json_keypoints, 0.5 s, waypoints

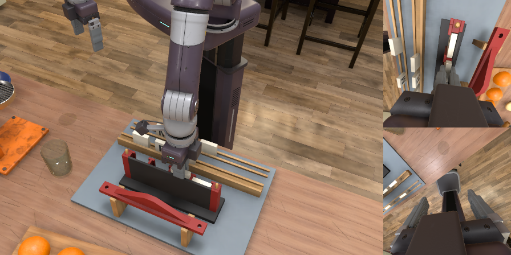R 349 -28 258, 0 0 -100, 0 -100 0, 94. L 389 428 134, 0 0 -100, 91 42 0, 11. Base. Camera 738 855 892, -45 -50 -74, -76 66 1
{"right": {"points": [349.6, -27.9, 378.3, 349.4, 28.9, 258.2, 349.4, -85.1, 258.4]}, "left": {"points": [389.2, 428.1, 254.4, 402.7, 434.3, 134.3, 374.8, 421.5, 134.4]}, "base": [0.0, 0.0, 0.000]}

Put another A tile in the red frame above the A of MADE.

{"right": {"points": [349.8, -27.7, 378.2, 349.5, 29.2, 258.2, 349.5, -84.8, 258.3]}, "left": {"points": [387.9, 427.3, 253.9, 413.8, 439.0, 133.8, 361.4, 415.0, 134.0]}}
